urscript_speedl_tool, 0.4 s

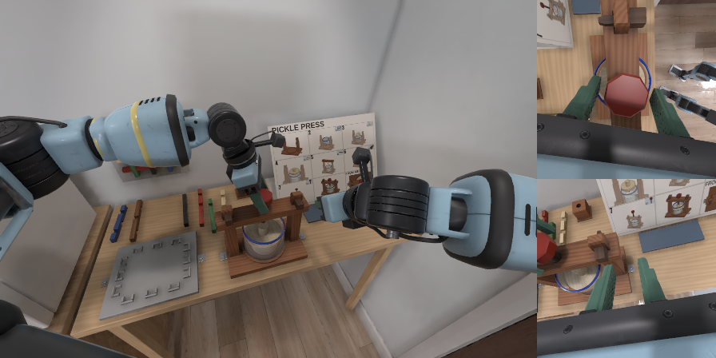R 136 362 350, -20 70 69, 96 0 27, 30. L -14 379 383, 33 94 1, 1 0 -100, 64. Base. Camera 592, 0 64 77, 100 0 0

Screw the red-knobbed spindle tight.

speedl(in_tool([0.000, 0.000, 0.000, 0.00, 0.00, 0.00]), a=5) # right
rq_move(186) # right
speedl(in_tool([0.001, 0.001, -0.010, 0.00, -0.71, 0.00]), a=5) # left
rq_move(106) # left
set_base([0.000, 0.000, 0.000])
